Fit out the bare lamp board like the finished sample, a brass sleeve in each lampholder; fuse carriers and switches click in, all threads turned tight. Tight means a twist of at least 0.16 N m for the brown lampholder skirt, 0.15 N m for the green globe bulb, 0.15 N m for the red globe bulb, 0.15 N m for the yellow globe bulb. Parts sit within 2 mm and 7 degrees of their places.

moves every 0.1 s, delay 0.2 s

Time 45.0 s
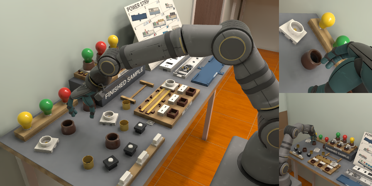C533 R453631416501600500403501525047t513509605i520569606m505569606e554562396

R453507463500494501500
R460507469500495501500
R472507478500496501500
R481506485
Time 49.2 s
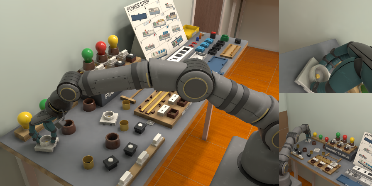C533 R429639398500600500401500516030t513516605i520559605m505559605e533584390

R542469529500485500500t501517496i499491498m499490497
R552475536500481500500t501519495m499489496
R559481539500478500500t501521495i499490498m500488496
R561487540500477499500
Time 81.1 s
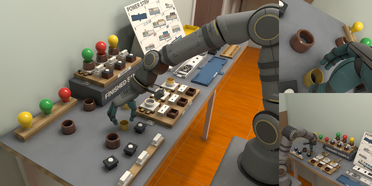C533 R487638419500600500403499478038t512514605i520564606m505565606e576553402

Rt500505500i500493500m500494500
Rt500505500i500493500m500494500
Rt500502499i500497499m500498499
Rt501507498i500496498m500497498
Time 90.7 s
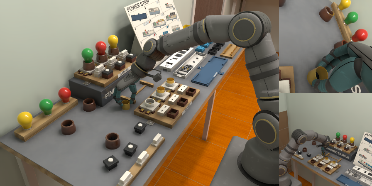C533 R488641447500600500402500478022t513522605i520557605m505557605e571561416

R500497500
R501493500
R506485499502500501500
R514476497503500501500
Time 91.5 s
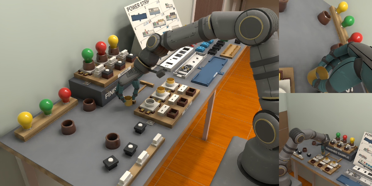C533 R491634447499600503403500478022t513522604i520556605m505557605e575557411

R539485489509500501500
R531497491507500501500
R522506494505500500500
R513510497
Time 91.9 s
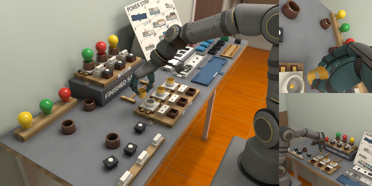C533 R504625443496599514403499477022t513522604i520556605m505557605e584550395

R506509499
hold
hold
hold
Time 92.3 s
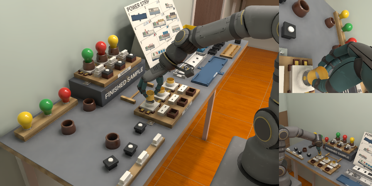C533 R510627442496598518403500477022t513522604i520556605m505557605e586549390

hold
R500503501499500501500
R499505501498500501500
R500506501
R500505500
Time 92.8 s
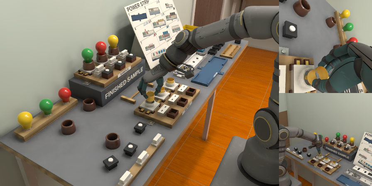C533 R510628442496598518403500477022t513522604i520556605m505557605e585549390

R500503499
R500502499
R500502499498500500500
R500502500496500499500
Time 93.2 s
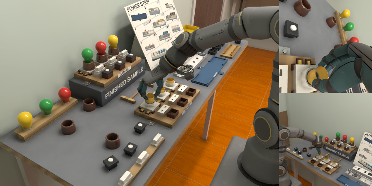C533 R510630442495598517403499477022t513522604i520556605m505557605e585549391

R500502501493500498500
R499503504490500498500
R499504505488500497500
R499505506487500497500
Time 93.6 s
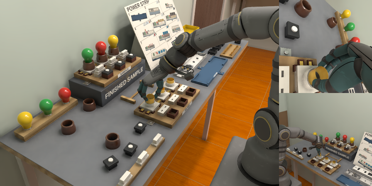C533 R510630441496599514403499477022t513522604i520556605m505557605e585550393

R499506505490500498500
R499507503
hold
R500503501499500500500
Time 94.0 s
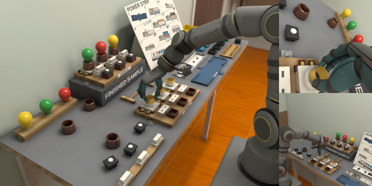C533 R510632442499600502403499477022t513522604i520556605m505557605e583551399

hold
hold
hold
Rt502510497i499494498m500495498
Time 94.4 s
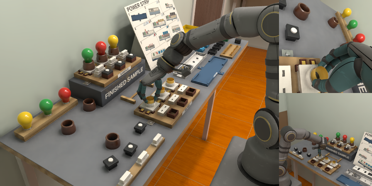C533 R510633442499600498403499477022t513522604i520556605m505557605e583552401

Rt501504499i500498499m500498499
Rt500499500i500501500m500501500
Ri500502500m500502500
Rt499499500i500502500m500502500
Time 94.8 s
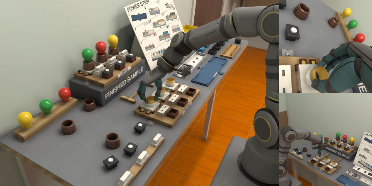C533 R510633442499600498403499477022t513521604i520556605m505557605e583552401

Rt500498500i500502500m500502500
Rt500494500i500506500m500505500
Rm500505500
hold
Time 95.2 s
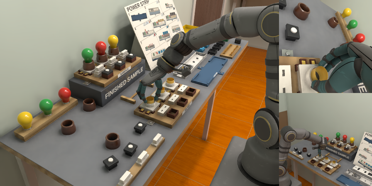C533 R510633442499600498403499477028t513519605i520559605m505560605e583552401

hold
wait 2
R500494500
R498488500t500498500i499502500m500502500
R492483501500503500500t500492500i499508500m500508500
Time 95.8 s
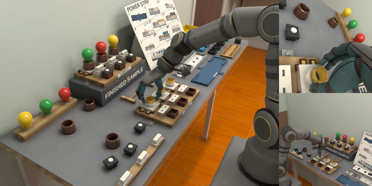C533 R510633442499600498403499477037t513515605i521564605m505564605e583552401

R483480502500506500500t500492500i500508500m500508500
R470480503500512499500
R457481504500518500500t500497500
R446485505500522500500
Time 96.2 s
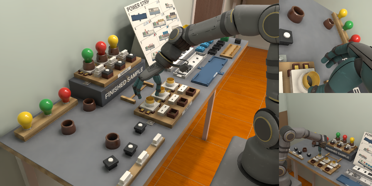C533 R507628443499600498402499481051t513508605i520571605m505571605e583551400

R440487505501524500500
R438491506501525500500
R437494506501525501500
R437498506501525501500
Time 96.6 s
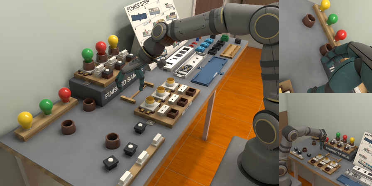C533 R490623444500600498400500504054t513506605i520572605m505573605e578553402

R437502505501525501500
R438508505501525500500
R441515505502524500500
R451524504502520500500
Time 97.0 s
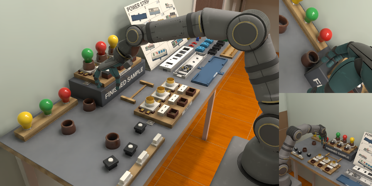C533 R473622446500600499404500528054t513506605i520572605m505573605e566558405

R463529503502515501500
R479528502501509501500
R490522502
R497513502
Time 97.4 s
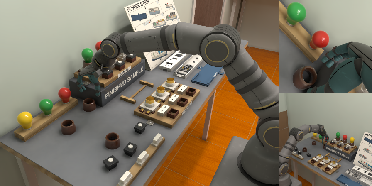C533 R455630447500600499414500550054t513506605i520572605m505573605e551568404

hold
R500502501
hold
hold
